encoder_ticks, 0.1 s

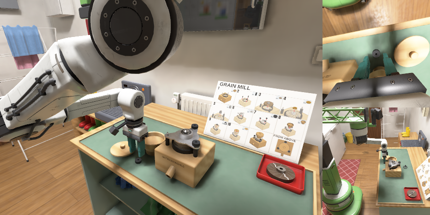R joints -116 62 107 112 -58 -85 -1, 569 266 70, 1 0 -100, 0 100 0, 40. Torso joints 428. Camera 149 -194 516, 73 57 -38, 61 -79 -3
728,2756,3267,3319,1387,1086,2035,40,428

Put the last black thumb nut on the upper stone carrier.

728,2749,3276,3310,1396,1096,2039,40,428
